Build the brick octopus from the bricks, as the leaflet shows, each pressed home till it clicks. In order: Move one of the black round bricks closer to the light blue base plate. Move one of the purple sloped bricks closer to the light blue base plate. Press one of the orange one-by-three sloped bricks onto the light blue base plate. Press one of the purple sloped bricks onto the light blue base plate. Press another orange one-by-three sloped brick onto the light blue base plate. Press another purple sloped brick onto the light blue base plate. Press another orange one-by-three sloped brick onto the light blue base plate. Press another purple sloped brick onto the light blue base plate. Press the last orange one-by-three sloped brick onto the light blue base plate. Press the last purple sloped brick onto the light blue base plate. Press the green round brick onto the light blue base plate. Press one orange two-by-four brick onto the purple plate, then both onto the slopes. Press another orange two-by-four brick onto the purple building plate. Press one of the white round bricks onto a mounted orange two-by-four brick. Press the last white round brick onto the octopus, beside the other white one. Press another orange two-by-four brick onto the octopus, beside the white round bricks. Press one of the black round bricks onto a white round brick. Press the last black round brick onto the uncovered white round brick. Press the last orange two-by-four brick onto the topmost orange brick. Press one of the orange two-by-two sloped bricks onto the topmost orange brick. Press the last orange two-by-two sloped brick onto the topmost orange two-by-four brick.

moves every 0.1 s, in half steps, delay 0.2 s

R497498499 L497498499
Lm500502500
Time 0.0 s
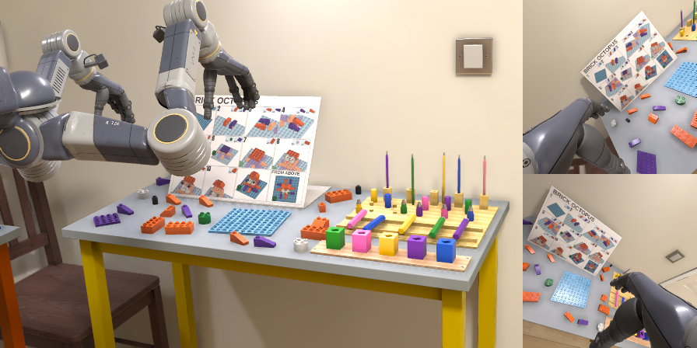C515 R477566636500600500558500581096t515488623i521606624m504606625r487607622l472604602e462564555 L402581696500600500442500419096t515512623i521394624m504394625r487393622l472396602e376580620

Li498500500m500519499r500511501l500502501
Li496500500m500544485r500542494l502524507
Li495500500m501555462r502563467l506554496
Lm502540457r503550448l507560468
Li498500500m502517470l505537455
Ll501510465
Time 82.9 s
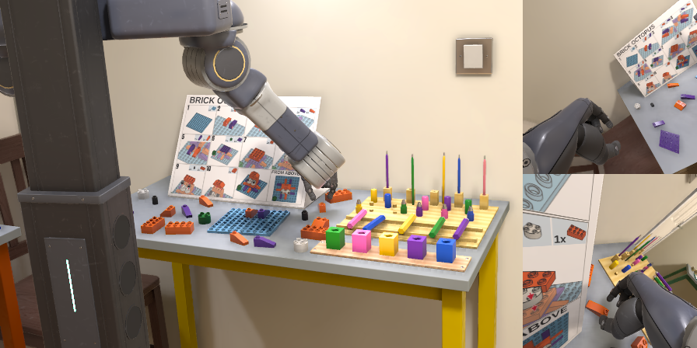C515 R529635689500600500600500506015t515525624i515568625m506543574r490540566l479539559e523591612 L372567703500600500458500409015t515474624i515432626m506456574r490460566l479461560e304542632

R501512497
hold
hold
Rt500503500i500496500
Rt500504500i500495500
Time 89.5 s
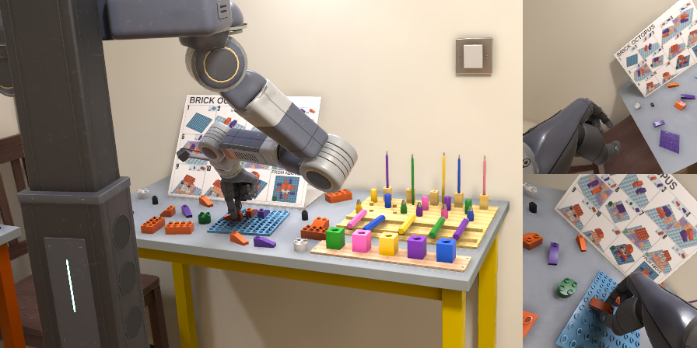C515 R476638675500600500530500595004t516532624i516558625m507545562r490543556l478542551e529590599 L372567703500600500458500409015t515474624i515432626m506456574r490460566l479461560e304542632

R502500495500506500500
R500500496
R499502496500498500500
R497502497500494500500
hold
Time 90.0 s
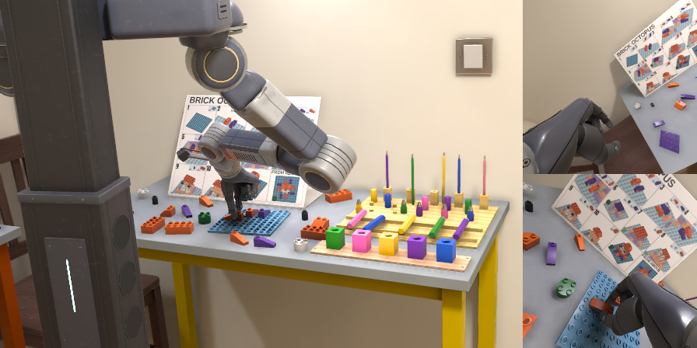C515 R476638675500600500533500594004t516532624i516558625m507545562r490543556l478542551e528590599 L372567703500600500458500409015t515474624i515432626m506456574r490460566l479461560e304542632

R496502501
R499502503500502500500
R501502502500506500500
R502502499500502500500
R502502495
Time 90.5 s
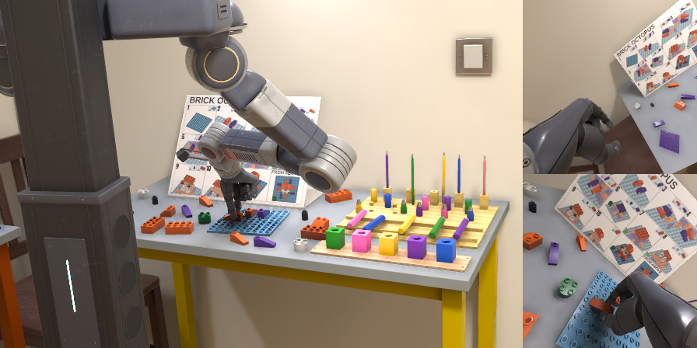C515 R475638675500600500532500595004t516532624i516558625m507545562r490543556l478542551e529590599 L372567703500600500458500409015t515474624i515432626m506456574r490460566l479461560e304542632

R502504495500498500500
hold
R501502497
hold
Rt501516495i502486495m500500501r500500501
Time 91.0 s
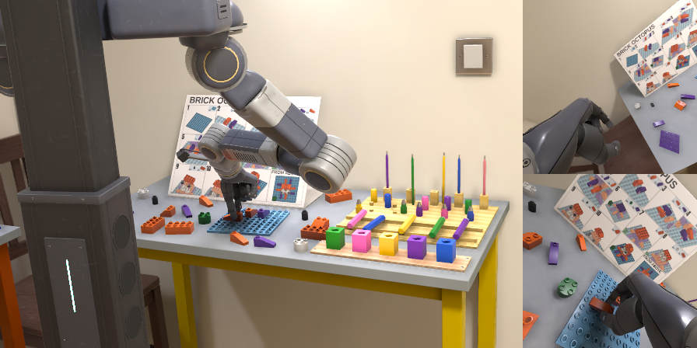C515 R476638675500600500531500595004t516532624i516558625m507545562r490543556l478542551e529590599 L372567703500600500458500409015t515474624i515432626m506456574r490460566l479461560e304542632

Rt503527489i505475489m500500502l501499501
Rt505537482i507465481
R501508497i508465480m499500500
R501514497t505536482m500500499l500501500
R501518497r500501499
R501522497
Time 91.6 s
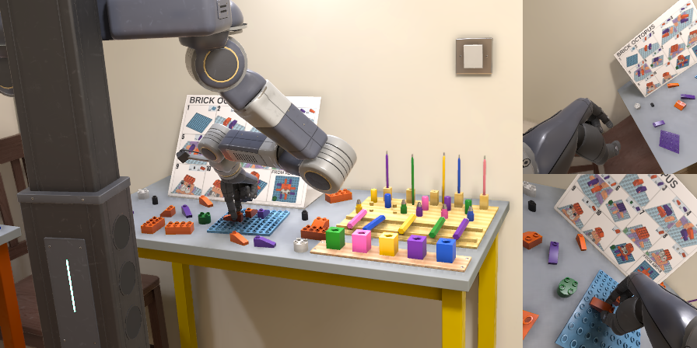C515 R475638675500600500531500595002t516534624i516557625m506545564r490542557l478541552e529590599 L372567703500600500458500409015t515474624i515432626m506456574r490460566l479461560e304542632

R503526497
R504528499i508464479
R504528499
hold
hold
R504516499e503498503
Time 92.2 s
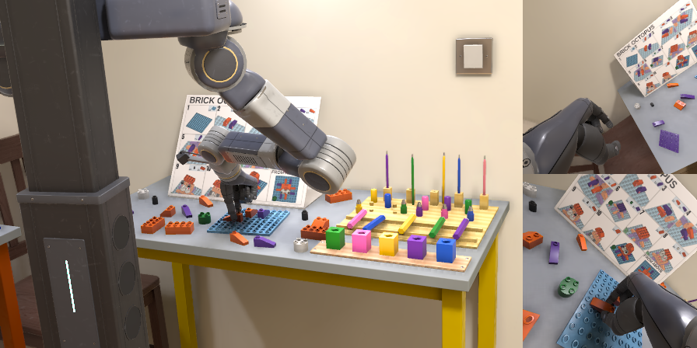C515 R475639675500600502531499595002t515534623i516557625m507545563r490543556l478542551e528590598 L372567703500600500458500409015t515474624i515432626m506456574r490460566l479461560e304542633

R503506497t503527488i506472486e504496505
Rt501510497i502490497
R501508497t500499500i500501500
Rt500499500i500502500
Rt500498500i499503500
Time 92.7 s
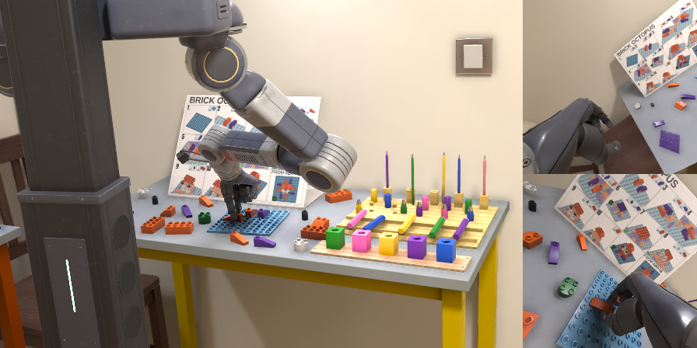C515 R475639675500600500531500595003t516533624i516557625m507545563r490543556l478542551e529590599 L372567703500600500458500409015t515474624i515432626m506456574r490460566l479461560e304542633

Rt500497500i499504500
Rt500495500i499507500m500498503r500498503l500498503
R503504497t500494500i499508500m500497505r500499503l500499503
Rt499494501i499508501m499500506r500498506l500499504
Rt499495501i499507501m500500504r500499503l500500503
Rt500501500i500501500m500501506r500499506l501498505
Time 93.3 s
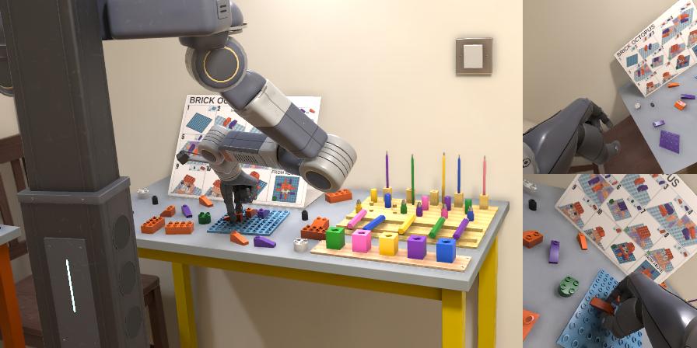C515 R475639675500600500531500595009t515529623i515563625m507543566r490542559l478541554e529590599 L372567703500600500458500409015t515474624i515432626m506456574r490460566l479461560e304542632

R502502499t501510498i501492498m500500503r500500503l501499502
Rt501516496i502484496m500501499r500500499l501500499
Rt501512497i502488497m500500497
Rt501510498i502490498m500500497r500500497l501501498
R499494498t501509498m500500497r500500497l501501498
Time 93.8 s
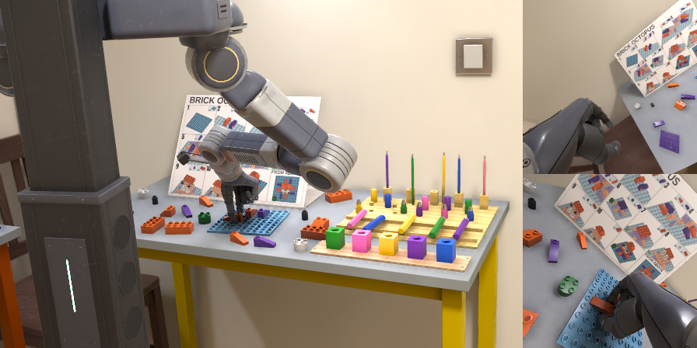C515 R476640675500600500531500595013t515527624i515566625m507543572r490541565l478539558e529590599 L372567703500600500458500409015t515474624i515432626m506456574r490460566l479461560e304542632

R499488498i501491498m500500497l501501498
R500480500m500500497r500501497l500500498
R501476497t500508498i500492498m500500497l500500498
R501470497r500501497l500500498
R501468497t499497501i499504501m499500509r500499508l501498506
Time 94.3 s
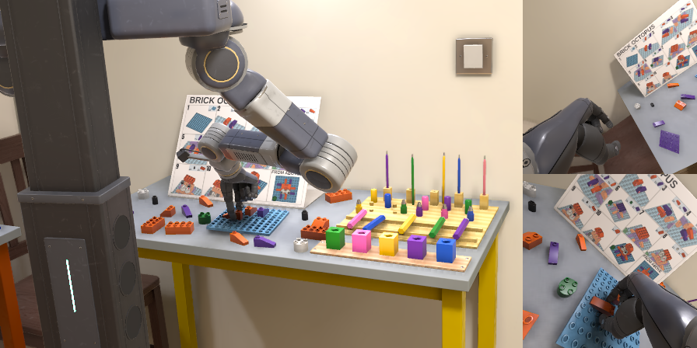C515 R476637675500600500531500595013t515527624i516566625m507544566r490541559l479541554e529590600 L372567703500600500458500409015t515474624i515432626m506456574r490460566l479461560e304542632

R501474497
R500480500r500499507l500499506
R496478501501492502500
R491472504501484502500t500497500i500503500
R488476509500476500500i500502500
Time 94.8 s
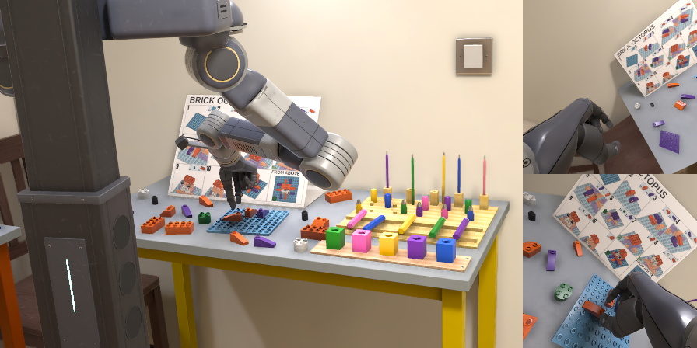C515 R476630675500600500531500595011t515529624i515566625m506543573r490540566l479539559e529589601 L372567703500600500458500409015t515474624i515432626m506456574r490460566l479461560e304542632

R483484511500468500500e521474520
R481490512500466500500e522470519
R481492512500464500500e520472518
R482494514500464500500e520472518
R482496514501464502500e520470518
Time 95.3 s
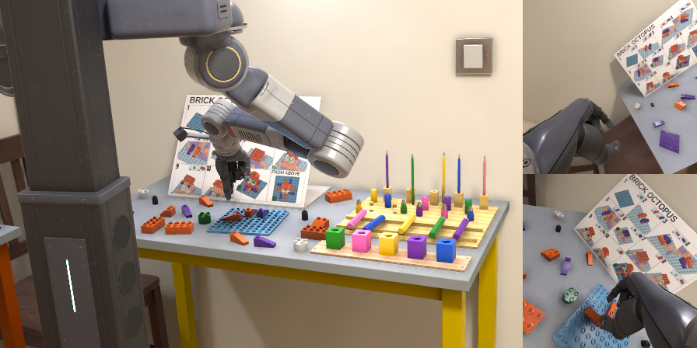C515 R472625677500600500510500599015t514526624i515568625m506544574r490540566l479539560e534584605 L372567703500600500458500409015t515474624i515432626m506456574r490460566l479461560e304542632

R483498511501464502500e518468519
R482500509500464500500
R483500511500464500500
R483498511501464502500
R483498511501464502500
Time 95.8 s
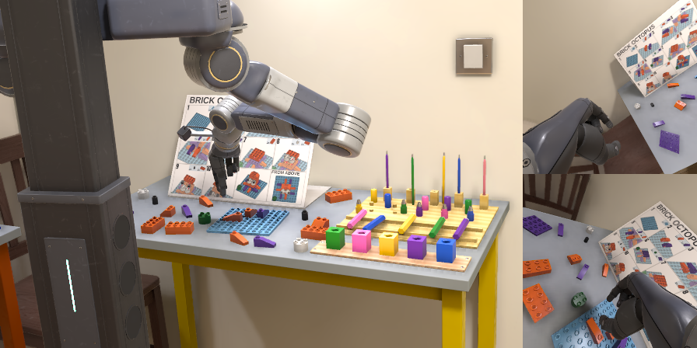C515 R466624681500600499472501596015t514526624i515568625m506544574r490540566l479539560e538575611 L372567703500600500458500409015t515474624i515432626m506456574r490460566l479461560e304542632

R483498511502464499500
R483498511500464500500e507456536
R485498510501464502500e504454537
R485498510501464502500
R484500508500464500500
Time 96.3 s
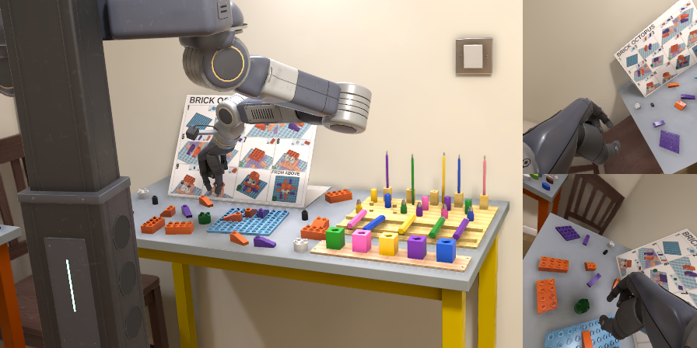C515 R461624685500600499441501581015t515526624i515568625m506544574r490540566l479539560e541565619 L372567703500600500458500409015t515474624i515432626m506456574r490460566l479461560e304542632

R482498509500464500500
R483498511501464502500
R485498510501464502500
R485498510500464500500
R482498509500464500500e477504530
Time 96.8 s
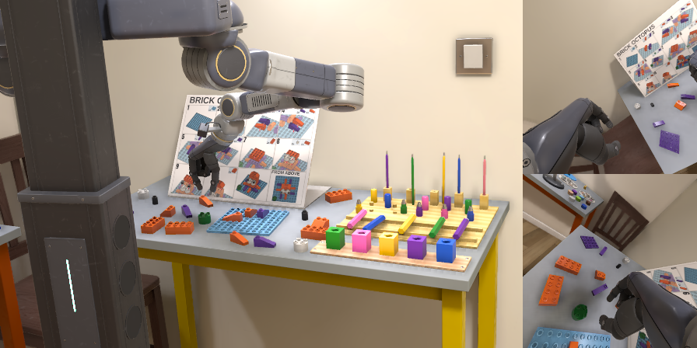C515 R456624688500600500417500556015t515526624i515568625m506544574r490540566l479539560e539557629 L372567703500600500458500409015t515474624i515432626m506456574r490460566l479461560e304542632

R482498509500464500500e476504531
R483498511502464499500e473510530
R483500511502464499500e469510531
R483500511500464500500e465508533
R481500512500464500500e464506533
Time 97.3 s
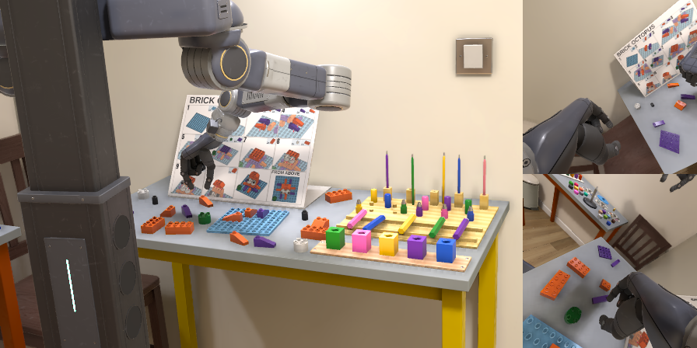C515 R452623692500600499404500527015t514526624i515568625m506544574r490540566l479539560e533559636 L372567703500600500458500409015t515474624i515432626m506456574r490460566l479461560e304542632

R481500512500462500500e460506535
R481502512500464500500e458502536
R481504512500464500500e455500534
R483506511500464500500e451500534
R485508510501470502500e455502528
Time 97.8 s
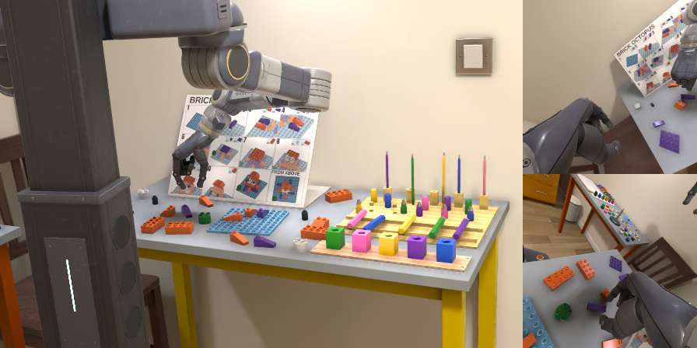C515 R446624696500600499401500489015t514526624i515568625m506544574r490540566l479539560e522560646 L372567703500600500458500409015t515474624i515432626m506456574r490460566l479461560e304542632

R488512507501476502500
R491516504502482499500
R494518502502490499500
R500512500500496500500
hold
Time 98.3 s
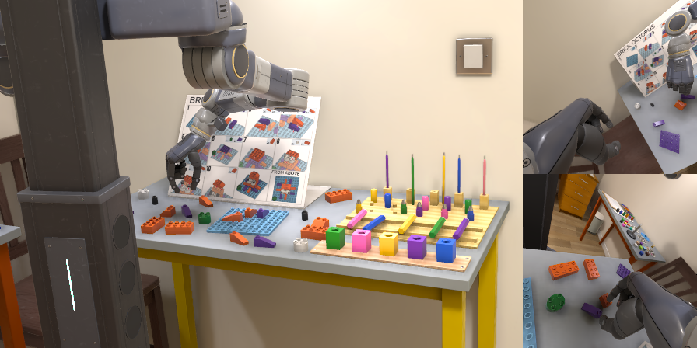C515 R442627699500600500407500463015t514526624i515568625m506544574r490540566l479539560e511561653 L372567703500600500458500409015t515474624i515432626m506456574r490460566l479461560e304542632

hold
hold
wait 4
R503512497
R503526497
R503532497
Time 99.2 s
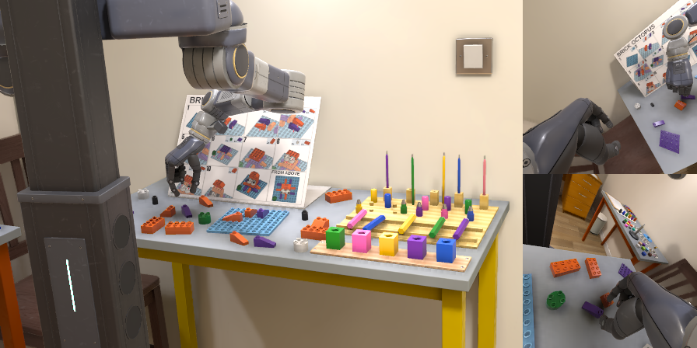C515 R441629699500600500408500462015t514526624i515568625m506544574r490540566l479539560e510562653 L372567703500600500458500409015t515474624i515432626m506456574r490460566l479461560e304542632

R504530499
R501528497
R501524497
R501518497
R501512497e496500501
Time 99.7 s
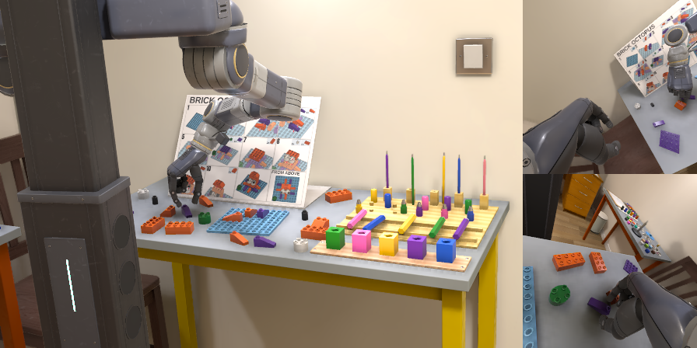C515 R442637699500600500408500462015t514526624i515568625m506544574r490540566l479539560e507566652 L372567703500600500458500409015t515474624i515432626m506456574r490460566l479461560e304542632

hold
hold
hold
Rt501504500i500496500
hold
Ri500495500
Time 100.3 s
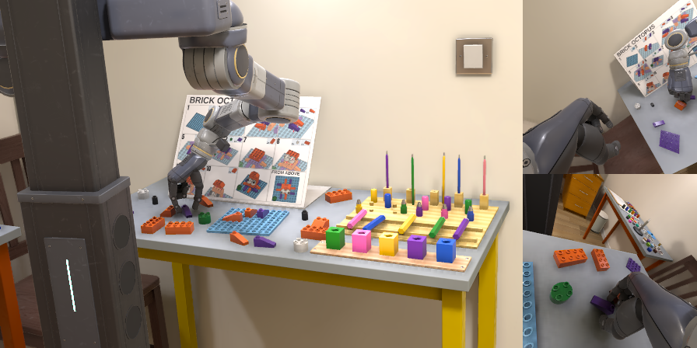C515 R442640699500600500408500462015t514526624i515568625m506544574r490540566l479539560e507566652 L372567703500600500458500409015t515474624i515432626m506456574r490460566l479461560e304542632

Rt500503500i500495500
Rt500503500i500495500
Ri501495500
Rt500503500i501495500
Rt500501500i500497499
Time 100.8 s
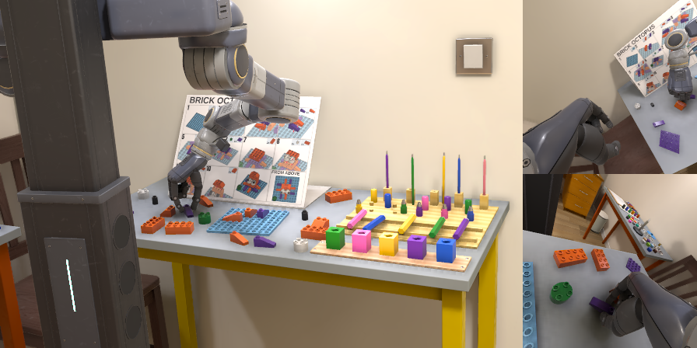C515 R442640699500600500408500462006t515531624i516561626m506544574r490540566l479539560e507566652 L372567703500600500458500409015t515474624i515432626m506456574r490460566l479461560e304542632

Rt500505499i500494498m500500498r500500498l500500498
Rt501510497i501490496m501500497r500500497l501500497
Rt501511496r500500497
Rt501512497i502489497m500500497r500500497l501501497
Rm500500497r500500497
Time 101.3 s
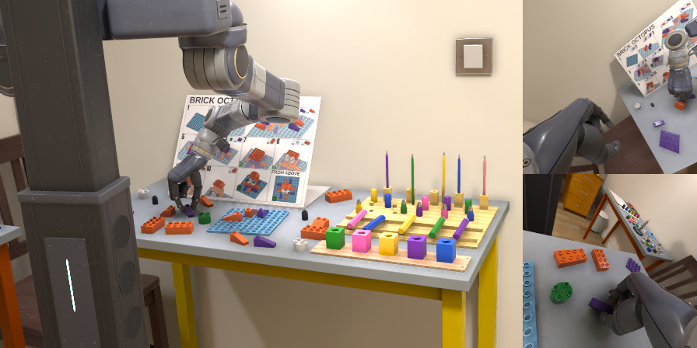C515 R442640699500600500408500462004t515532624i516558625m506544573r490540564l479539558e507566652 L372567703500600500458500409015t515474624i515432626m506456574r490460566l479461560e304542632

Ri502489496m500500497r500500497l500500498
Rm500500497r500500497l500500498
R501496497
R501490497m500500497r500501497l500501498
R502480499
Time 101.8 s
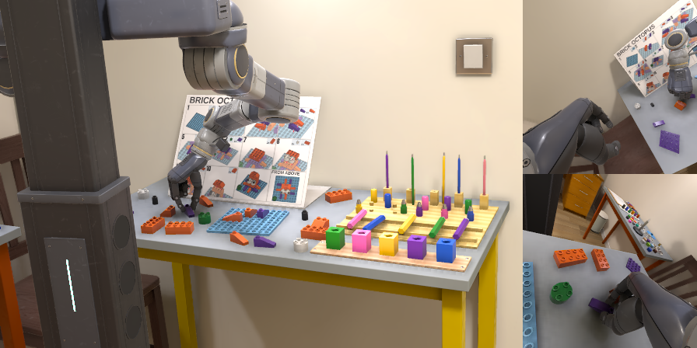C515 R442640699500600500408500462003t515532624i516558625m507544568r490540560l479540554e507566652 L372567703500600500458500409015t515474624i515432626m506456574r490460566l479461560e304542632

R501472497m500500497l500501498
R501468497r499501499
R501466497
R503466497500504500500m500501498r499501499l500501499
R507468495500512500500
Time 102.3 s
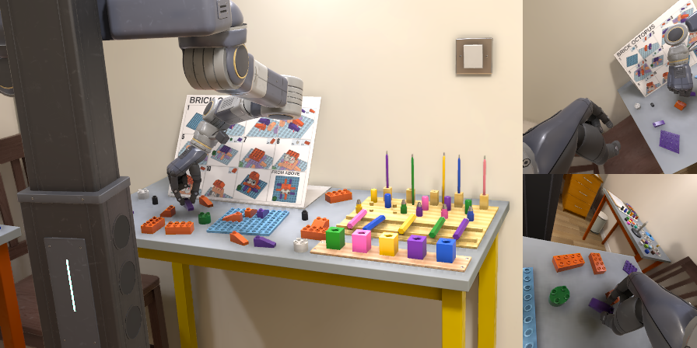C515 R442634699500600500408500462004t515532624i516558625m507544564r490541557l478541552e508564653 L372567703500600500458500409015t515474624i515432626m506456574r490460566l479461560e304542632

R514474492500522500500e535486486
R519480488500528500500t502512497i501490497r500502499
R521486488500532500500
R522492489500536500500
R522496489500536500500
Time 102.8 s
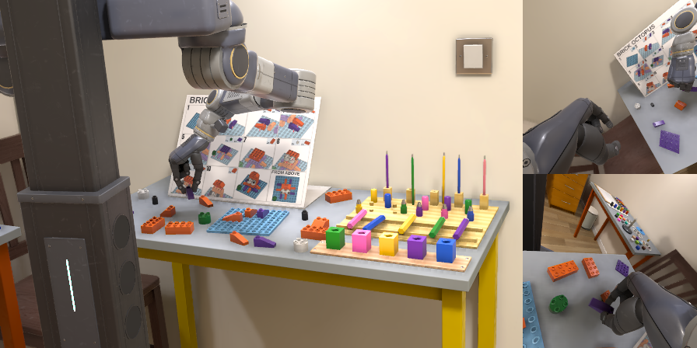C515 R444627698500600500404500473004t515532624i516558625m507545562r490542556l478542551e517561649 L372567703500600500458500409015t515474624i515432626m506456574r490460566l479461560e304542632

R522496489500536500500e539496468
R521498488500536500500e536492471
R522498489500536500500e533492470
R520498490500536500500e532492471
R519498488500536500500e528492472
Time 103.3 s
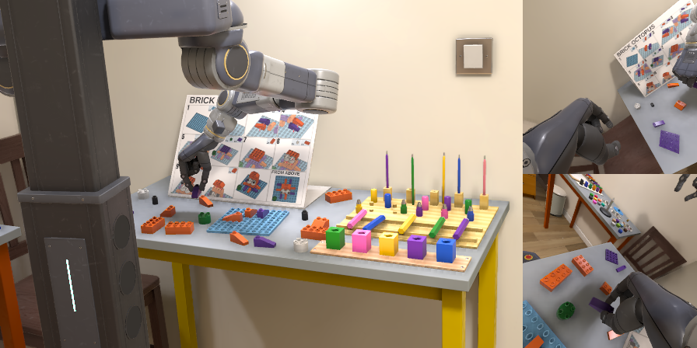C515 R450626695500600500401500510004t515533624i516559626m507545562r490543555l478542551e528561640 L372567703500600500458500409015t515474624i515432626m506456574r490460566l479461560e304542632

R519500488500536500500e527486475
R520498490502536499500
R520498490500536500500
R520498490500536500500
R519500488500536500500
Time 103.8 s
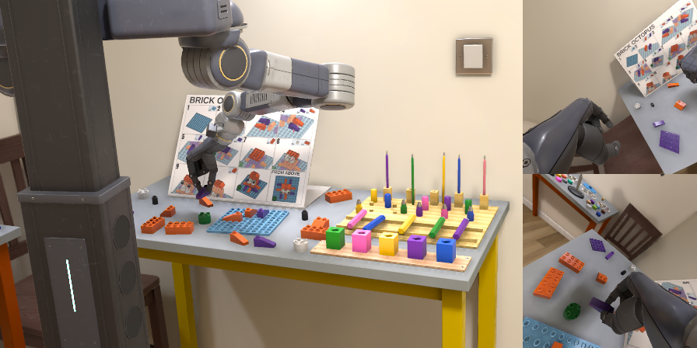C515 R456625693500600500410500544004t515533624i516559626m507545562r490543555l478542551e536557633 L372567703500600500458500409015t515474624i515432626m506456574r490460566l479461560e304542632

R517500489500536500500e512496482
R518498491500536500500e510504481
R518498491500536500500e508514477
R517500489500536500500e505526474
R517500489500536500500e503532473
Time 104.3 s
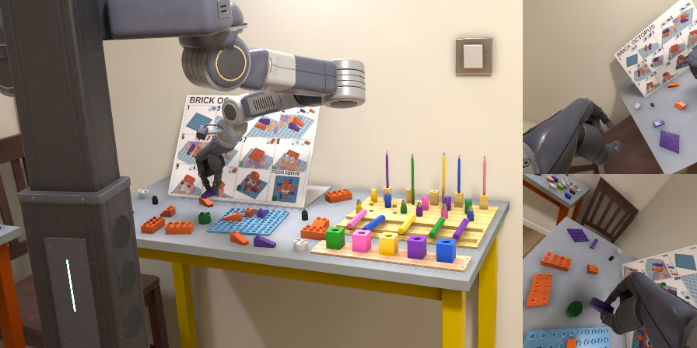C515 R461625691500600500430500572004t515533624i516559626m507545562r490543555l478542551e540556627 L372567703500600500458500409015t515474624i515432626m506456574r490460566l479461560e304542632

R518498491500536500500
R520498490500536500500
R520500490500536500500
R520500490500536500500
R520498490500536500500
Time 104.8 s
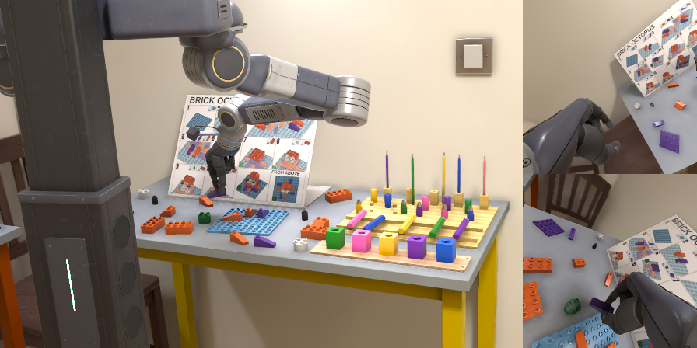C515 R466625688500600500459500591004t515533624i516559626m507545562r490543555l478542551e541564619 L372567703500600500458500409015t515474624i515432626m506456574r490460566l479461560e304542632

R519498488500536500500
R519500488499536498500e487526490
R520502490499536498500e487524494
R519504488502536499500e486526492
R521506488502536499500
